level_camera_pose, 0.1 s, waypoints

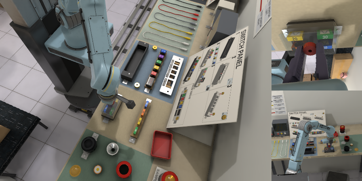R -74 643 289, 0 100 -1, -24 0 -97, 24. Camera 715, 4 88 48, 100 -4 0
R482661322500600499476500403024

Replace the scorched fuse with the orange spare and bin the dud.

R484661322501600499545499411016
